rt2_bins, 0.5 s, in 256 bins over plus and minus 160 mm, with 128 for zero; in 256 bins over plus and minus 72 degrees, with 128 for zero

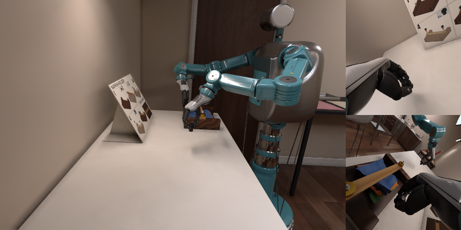R 548 -46 107, 1 1 -100, -18 98 0, 19, tips 15 30 124, 24 63 125, 7 64 126. L 527 378 110, 0 0 -100, -80 -60 0, 19, tips 15 -30 124, 25 -63 125, 7 -63 125. Base. Camera 602 1277 436, 1 -95 -30, -100 -2 4

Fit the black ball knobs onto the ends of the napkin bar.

0 95 106 146 128 128 183 245 128 128 128 128 128 128 128 128 128 105 50 145 128 128 134 245 128 128 128 128 128 128 128 128 128 128 128 128
